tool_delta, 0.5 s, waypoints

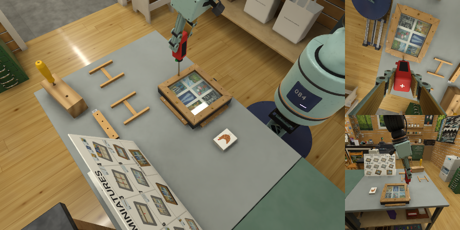R 30 537 624, -20 96 17, -65 0 -76, 41. Base. Camera 1583, 1 86 51, 100 -1 0

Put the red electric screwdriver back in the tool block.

R499500495498500494490 B500500500
